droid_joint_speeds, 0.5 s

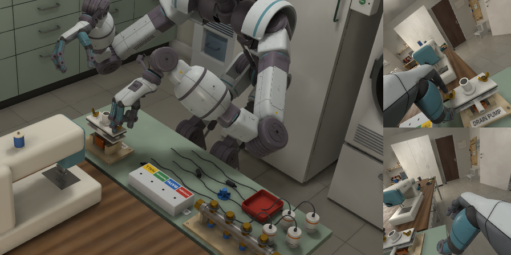R joints 73 29 -11 126 39 -93 74, 753 -151 189, 28 65 -71, 92 -39 0, 74, tips 21 11 153, 30 105 155, 6 105 154. L joints 91 37 -39 113 33 -96 46, 815 169 129, 15 0 -99, -99 -4 -15, 29, tips 21 -23 153, 22 -90 155, 8 -54 93. Torso joints 287. Base. Camera 1897 1350 1211, -64 -53 -55, -68 72 10

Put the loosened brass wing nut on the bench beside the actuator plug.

[-0.01, 0.00, 0.00, 0.00, 0.00, 0.01, 0.00, 0.38, 0.000, 0.000, 0.000, 0.000, 0.000, 0.000, 0.000, 0.000, 0.000, 0.10, -0.13, -0.07, -0.12, -0.17, -0.34, 0.32, 0.87, 0.001, -0.014, 0.000, 0.003, 0.017, 0.000, 0.000, 0.000, 0.000, 0.003, 0.000, 0.000, 0.000]
